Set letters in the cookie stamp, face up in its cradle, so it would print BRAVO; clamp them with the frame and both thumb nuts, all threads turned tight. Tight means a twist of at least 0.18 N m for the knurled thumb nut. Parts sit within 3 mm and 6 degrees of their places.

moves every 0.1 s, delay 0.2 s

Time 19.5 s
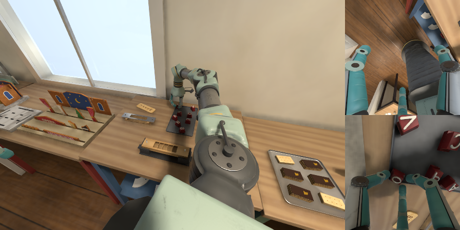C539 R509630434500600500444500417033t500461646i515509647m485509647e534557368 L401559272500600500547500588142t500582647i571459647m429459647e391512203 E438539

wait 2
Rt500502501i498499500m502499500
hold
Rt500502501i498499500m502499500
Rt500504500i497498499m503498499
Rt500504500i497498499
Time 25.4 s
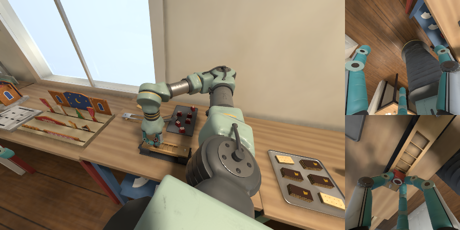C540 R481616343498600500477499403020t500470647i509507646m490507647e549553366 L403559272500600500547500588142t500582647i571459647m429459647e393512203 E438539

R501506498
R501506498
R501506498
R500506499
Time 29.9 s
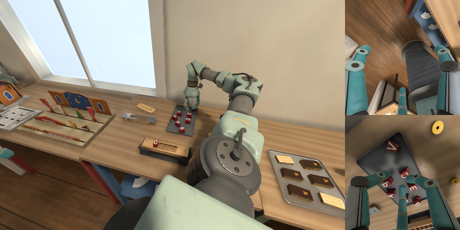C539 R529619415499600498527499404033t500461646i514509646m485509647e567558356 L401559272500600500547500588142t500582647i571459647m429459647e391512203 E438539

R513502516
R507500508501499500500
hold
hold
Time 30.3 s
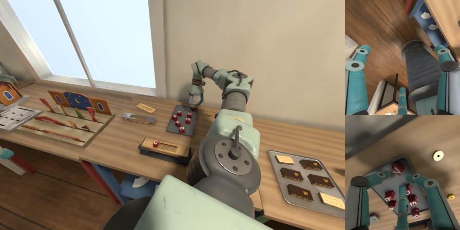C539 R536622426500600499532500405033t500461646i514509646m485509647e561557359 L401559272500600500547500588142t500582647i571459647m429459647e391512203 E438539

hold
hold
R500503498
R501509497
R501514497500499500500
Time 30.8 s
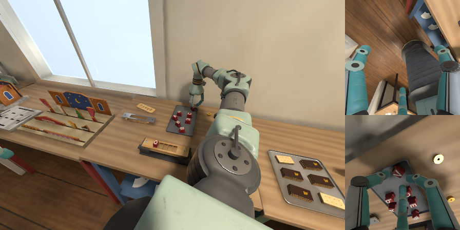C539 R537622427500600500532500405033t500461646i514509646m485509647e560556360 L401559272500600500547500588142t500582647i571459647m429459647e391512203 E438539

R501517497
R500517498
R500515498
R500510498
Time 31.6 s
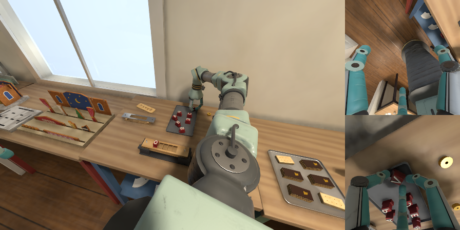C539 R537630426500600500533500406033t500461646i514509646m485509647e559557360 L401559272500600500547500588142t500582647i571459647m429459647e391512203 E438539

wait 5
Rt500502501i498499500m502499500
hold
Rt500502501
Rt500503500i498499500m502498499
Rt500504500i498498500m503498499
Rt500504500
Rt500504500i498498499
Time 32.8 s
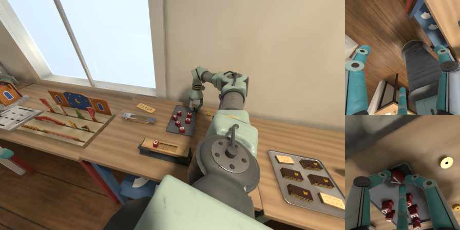C539 R537630426500600500533500406029t500463647i512508646m487508646e559557360 L401559272500600500547500588142t500582647i571459647m429459647e391512203 E438539

Rt500504500i497498499m503499500
Rt500504500
Rt500505499
Rt500506499i497498499m503497498
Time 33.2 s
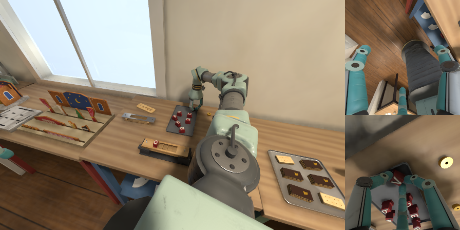C539 R537630426500600500533500406022t500467648i511506646m489506646e559557360 L401559272500600500547500588142t500582647i571459647m429459647e391512203 E438539

Rt500507498
hold
Ri498497499
R500496498t500507498
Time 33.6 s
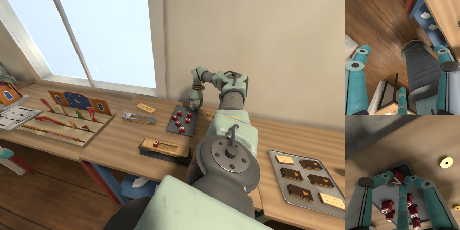C539 R537630426500600500533500406020t500469648i509507646m491506646e559557360 L401559272500600500547500588142t500582647i571459647m429459647e391512203 E438539

R500486498
R499475496
R493465487500502500500
R486461474500503500500
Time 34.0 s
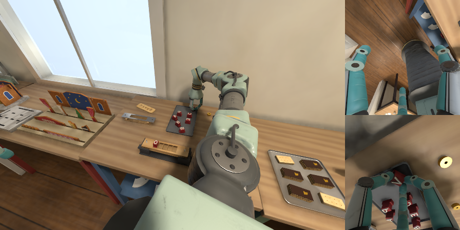C539 R537629426500600500533500406020t500470647i510507646m491507646e560557360 L401559272500600500547500588142t500582647i571459647m429459647e391512203 E438539

R477467459500506500500
R470475446500509500500e526507484
R465484438500512500500
R462488434500513500500
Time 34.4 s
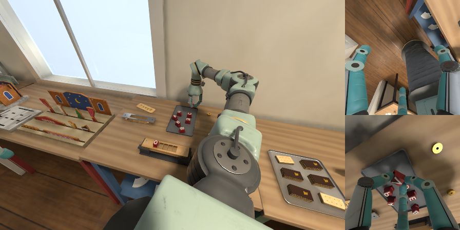C539 R532619419500600500530500405020t500470647i510507646m491507646e565557357 L401559272500600500547500588142t500582647i571459647m429459647e391512203 E438539

R461491433499514500500
R460491432499515500500
R461491432499516500500e502504498
R460491432499517500500e498506501
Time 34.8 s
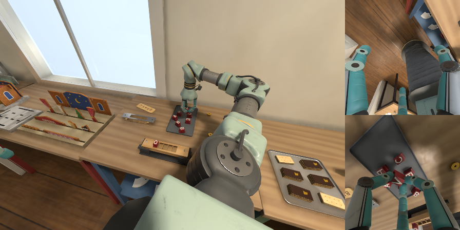C539 R521615400500600500517500401020t500470647i510507646m491507646e573559353 L401559272500600500547500588142t500582647i571459647m429459647e391512203 E438539

R461491432499517500500
R461492432499516501500
R461492432499515501500
R461493432499515501500
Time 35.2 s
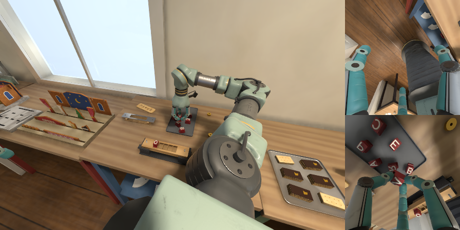C540 R510613381500600500500500400020t500470647i510507646m491507646e575561353 L402559272500600500547500588142t500582647i571459647m429459647e393512203 E438539

R461494432499514500500
R462496434499513500500
R465499439499510500500
R470502446499507500500
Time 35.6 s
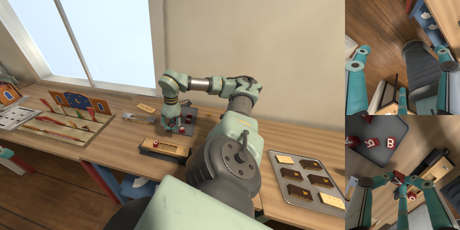C540 R498612361500600500485500401020t500470647i510507646m491507646e569559356 L402559272500600500547500588142t500582647i571459647m429459647e393512203 E438539

R477503457
R483504468
R490502480
R495501489500501501500
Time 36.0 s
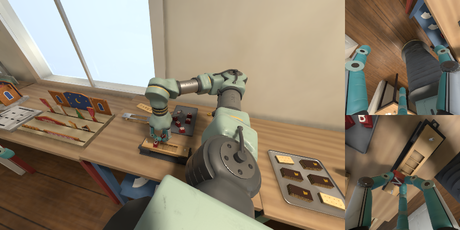C540 R489613345501600500477500403020t500470647i510507646m491507646e558555362 L402559272500600500547500588142t500582647i571459647m429459647e393512203 E438539

hold
hold
hold
hold
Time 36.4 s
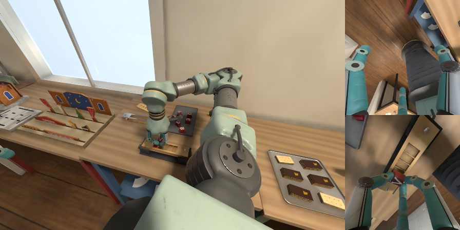C540 R487614342500600500476500403020t500470647i510507646m491507646e554554364 L403559272500600500547500588142t500582647i571459647m429459647e393512203 E438539

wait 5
R500500500
R500502500499500499500
R499504500
R500505499
R500506499
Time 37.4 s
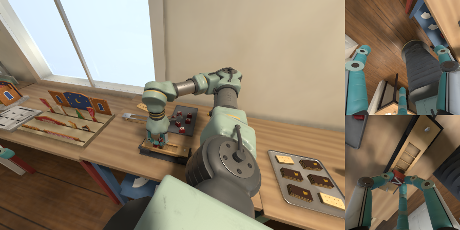C540 R487614342500600499476499403020t500470647i510507646m491507646e554554364 L403559272500600500547500588142t500582647i571459647m429459647e393512203 E438539

R501506499
R501506499
R500506499
R500506499
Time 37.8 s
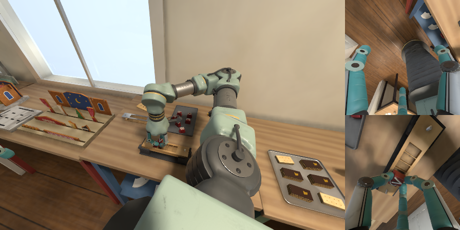C540 R487616342501600498476499403020t500470647i510507646m491507646e553554364 L403559272500600500547500588142t500582647i571459647m429459647e393512203 E438539

R500506498
R501506498
R501506498
R501506499
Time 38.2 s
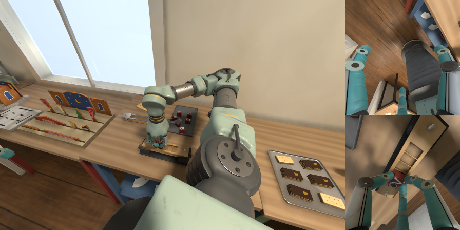C540 R486619342501600498476499403020t500470647i510507646m491507646e553554364 L403559272500600500547500588142t500582647i571459647m429459647e393512203 E438539

R500506499
R500505499
hold
hold
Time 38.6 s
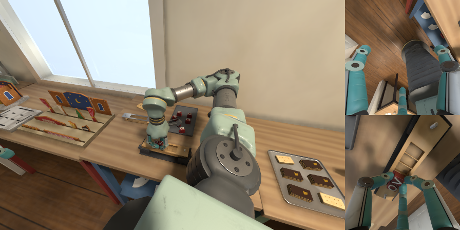C540 R487621342501600498476499403020t500470647i510507646m491507646e553555364 L403559272500600500547500588142t500582647i571459647m429459647e393512203 E438539

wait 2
Rt500497500i502501500m498501500
Rt500498499
Rt500498499
Rt500498499i502501500m498501500
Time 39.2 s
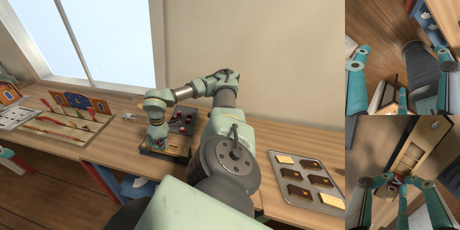C540 R487622342501600499476499403021t500469647i510507646m491507646e553555364 L403559272500600500547500588142t500582647i571459647m429459647e393512203 E438539

Rt500495500i502501500
Rm498501500
Rt500495500i503500500m497501500
Rm497500501
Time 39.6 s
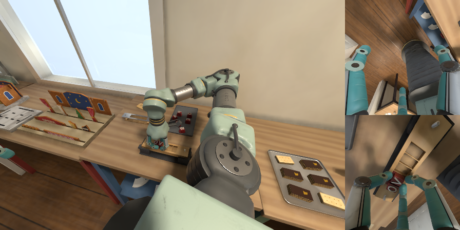C540 R487622342501600498476499403026t500465646i512508646m489508646e553555364 L403559272500600500547500588142t500582647i571459647m429459647e393512203 E438539

hold
hold
R501491499
R501482499
R500469499
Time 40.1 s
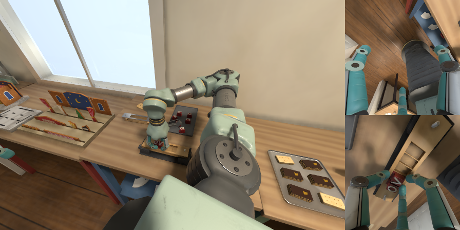C540 R487622342501600498476499403033t500460647i515508646m485508647e553555364 L403559272500600500547500588142t500582647i571459647m429459647e393512203 E438539

R500461499
R500457499
R500458499
R500464499
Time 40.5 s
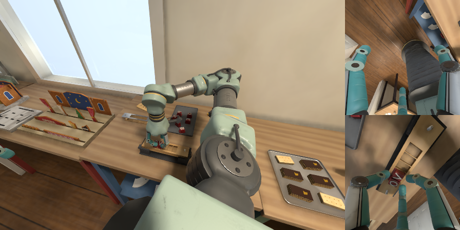C540 R487615342500600499476499403033t500460647i515509646m485508647e553554364 L403559272500600500547500588142t500582647i571459647m429459647e393512203 E438539

R500471499
R500481499
hold
hold
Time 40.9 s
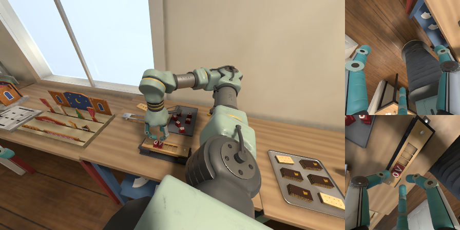C540 R486604342500600499476499403033t500460647i515509646m485508647e553552364 L403559272500600500547500588142t500582647i571459647m429459647e393512203 E438539

hold
R501498498
hold
B500501500
B499510500
B497523500
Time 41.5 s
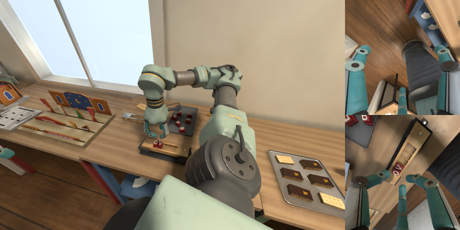C540 R486601342501600499476499403033t500460647i515509646m485508647e552551364 L403559272500600500547500588142t500582647i571459647m429459647e393512203 E438539

B496535500
B496534500
B497523500
hold
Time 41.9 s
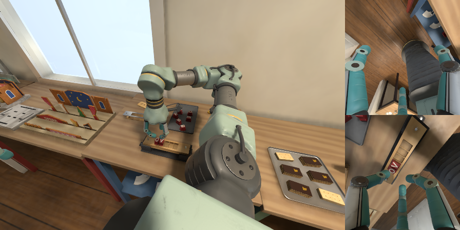C540 R485601337500600498477498403033t500460647i515509646m485508647e549550359 L401559267500600499546501589142t500582647i571459647m429459647e391512196 E438539

hold
hold
hold
hold
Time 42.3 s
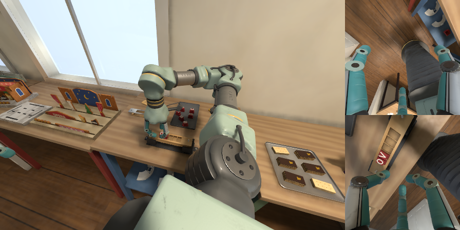C539 R486602344501600499477499403033t500460647i515509646m485508647e553553368 L403560273501600500546499589142t500582647i571459647m429459647e395514206 E438539

hold
hold
hold
hold
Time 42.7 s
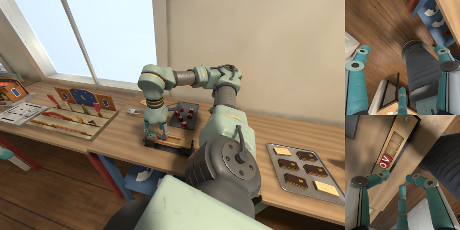C539 R485604343501600499477499403033t500460647i515509646m485508647e550553366 L401562273500600500546500589142t500582647i571459647m429459647e392515203 E438539

hold
hold
hold
hold
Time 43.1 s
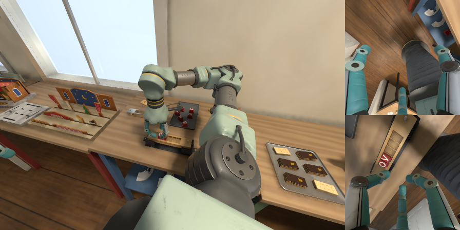C540 R487602342501600498477499403033t500460647i515509646m485508647e553552364 L403560272500600500547500588142t500582647i571459647m429459647e394513203 E438539

R505501507500497500500
R511505518500494500500
R518511533500489500500
R524515542500484500500
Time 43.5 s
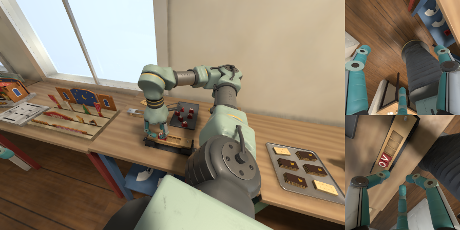C540 R486602338501600499477499403033t500460647i515509646m485508647e551552361 L402560267500600500546500589142t500582647i571459647m429459647e393513198 E438539

R526516548501479500500
R527516549501476500500
R526515547501475500500
R525515545501474500500
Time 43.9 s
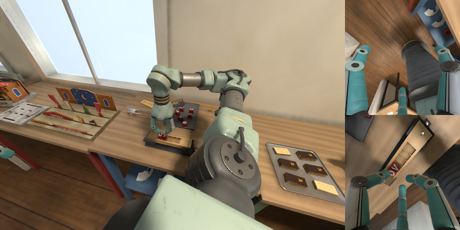C540 R491606349501600498491498400033t500460647i515508646m485508647e560556357 L402560267500600500546500589142t500582647i571459647m429459647e393513198 E438539

R524514544501474501500
R523514543501474501500
R524514543501474501500e510504493
R524514544501475500500e508504495
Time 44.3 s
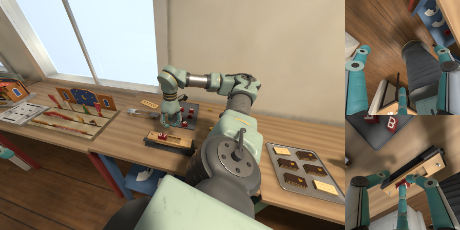C540 R499611364501600499517498402033t500460647i515508646m485508647e568558353 L402560267500600500546500589142t500582647i571459647m429459647e393513198 E438539

R525515546502474500500
R526516548501475500500
R526516547501477501500
R525514545501480501500
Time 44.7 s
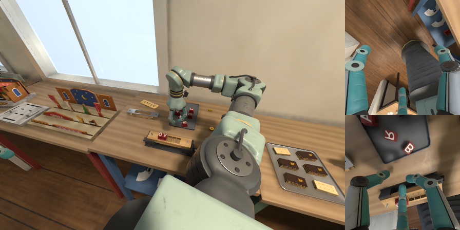C540 R505616378500600499543499410033t500460647i515508646m485508647e571559351 L402560267500600500546500589142t500582647i571459647m429459647e393513198 E438539

R520511537501485501500
R516508529501489500500
R510505517
hold
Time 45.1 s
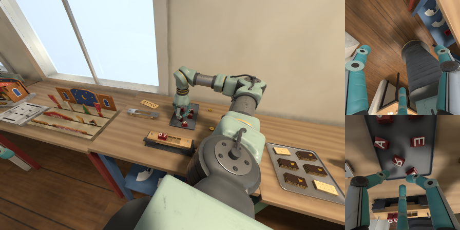C540 R513621392500600499562500421033t500460647i515508646m485508647e571559351 L402560267500600500546500589142t500582647i571459647m429459647e393513198 E438539

hold
hold
hold
R500503499
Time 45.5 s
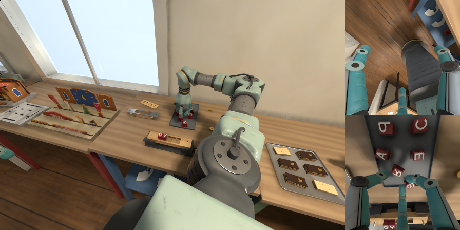C540 R515622396500600500566500425033t500460647i515508646m485508647e570558352 L402560267500600500546500589142t500582647i571459647m429459647e393513198 E438539

R499509498501501500500
R499514498
R500517498500502500500
R500517499
R501515499
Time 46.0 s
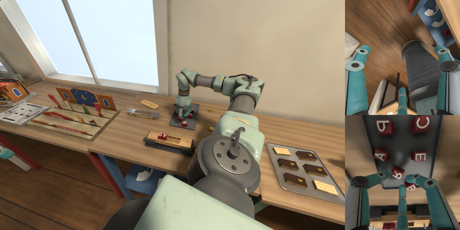C540 R515626396500600500565500424033t500460647i515508646m485508647e570558352 L402560267500600500546500589142t500582647i571459647m429459647e393513198 E438539

R500511499
hold
hold
hold
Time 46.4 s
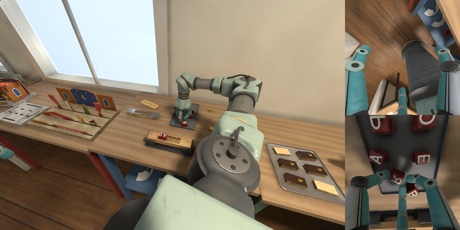C540 R515630397500600500564500424033t500460647i515508646m485508647e569559352 L402560267500600500546500589142t500582647i571459647m429459647e393513198 E438539

R501498498
hold
Rt500503500i498499500m502499500
Rt500502501
Rt500502501m503499499
Rt500502501i498499500m503498499
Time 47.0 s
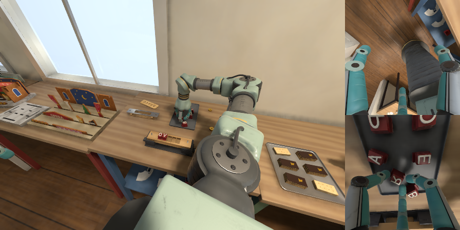C540 R515631396500600500564500424031t500462647i514508646m486508647e569559352 L402560267500600500546500589142t500582647i571459647m429459647e393513198 E438539

Rt500504500i498499500m503498499
Rt500504500i497499499
Rt500504500i497498499m503498499
Rt500504500i497498499
Rt500505499m503498499
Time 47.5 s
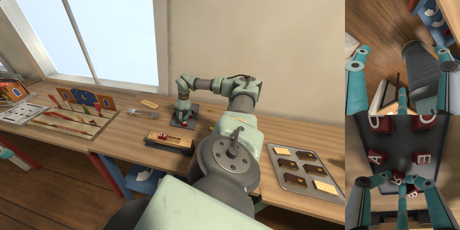C540 R515631396500600500564500424024t500466647i512507646m489506646e569559352 L402560267500600500546500589142t500582647i571459647m429459647e393513198 E438539

Rt500505499i497498499
Rt500506499
hold
Rt500507498
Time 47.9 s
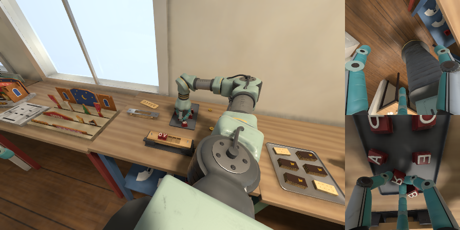C540 R515631396500600500564500424020t500468648i509506646m491506646e569559352 L402560267500600500546500589142t500582647i571459647m429459647e393513198 E438539

Ri499498499
hold
R500496499
R500487499
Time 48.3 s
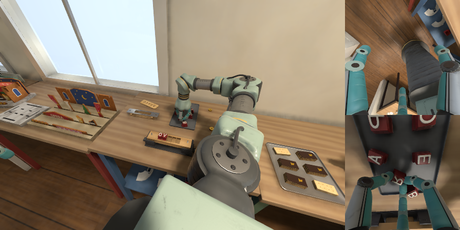C540 R515631396500600500564500424019t500469647i509506646m491507646e569559352 L402560267500600500546500589142t500582647i571459647m429459647e393513198 E438539

R500476497501498500500
R497464489500486500500e504500497
R495457478500470500500e507500496
R491460467500451500500e508500495
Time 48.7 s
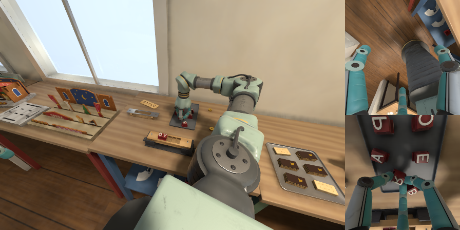C540 R515627396500600500565500424020t500469647i509507646m491507646e569558352 L402560267500600500546500589142t500582647i571459647m429459647e393513198 E438539

R489468459500437500500e508499495
R489477456499428500500e507497496
R488483455499423500500e504495498
R489487456499422499500e503496498
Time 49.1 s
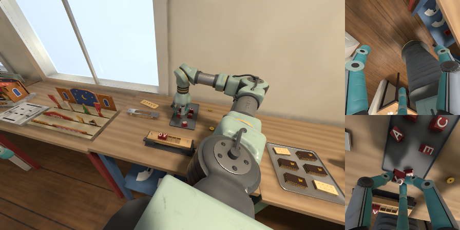C540 R512616387500600500593500463020t500469647i509507646m491507646e572558350 L402560267500600500546500589142t500582647i571459647m429459647e393513198 E438539

R488490455499421499500e501496500
R488493454500421499500e500496501
R487496452499423500500e498496502
R487501450499430500500e497497502
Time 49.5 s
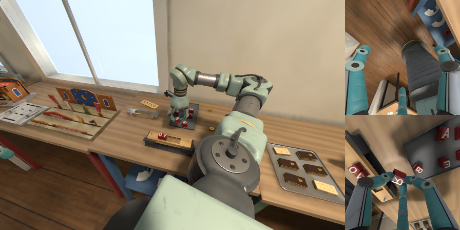C540 R509613374501600500591499542020t500469647i509507646m491507646e574557349 L402560267500600500546500589142t500582647i571459647m429459647e393513198 E438539

R487506450499441500500
R489509456500460500500
R491509465500477500500
R495506477
